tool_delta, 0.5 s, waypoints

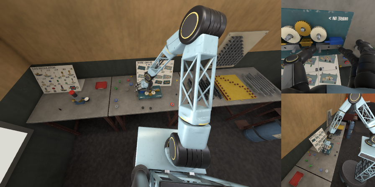R 37 828 627, -17 97 19, -98 -15 -9, 71, tips 0 -50 176, 30 94 176, 0 44 178, -30 94 176. Base. Camera 1771, 0 83 56, 100 0 0

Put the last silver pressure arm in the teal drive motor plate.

R499500499500500500520t500487501i500513493m500511500r500513494 B500500501
